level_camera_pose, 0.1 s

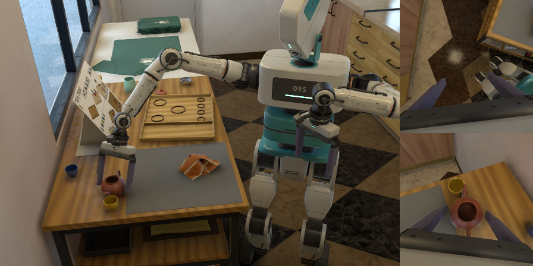R -371 1018 1241, -18 88 -43, -92 0 39, 118. L 356 836 1115, 0 100 0, -54 0 84, 128. Base. Camera 1872, -2 53 85, 100 3 0
R407754560482588457408500539118 L589709529500600500446500584128 B500500500

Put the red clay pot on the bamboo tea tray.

R407755560482588457408500539086
